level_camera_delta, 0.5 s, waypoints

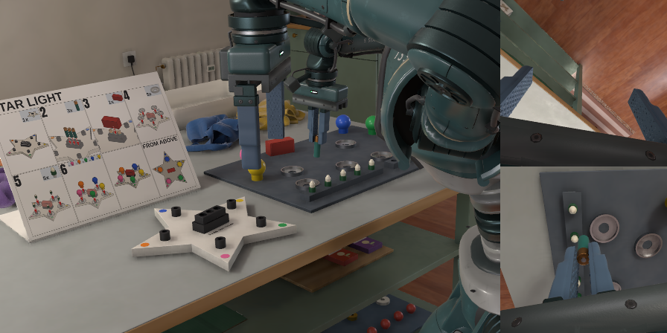R 127 424 1434, -6 100 5, -79 -8 61, 13. L 5 233 777, 0 100 0, -26 0 -97, 110. Base. Camera 562, -2 32 95, 100 5 0

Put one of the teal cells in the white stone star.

R344500376504504505487 L500500500 B500500500
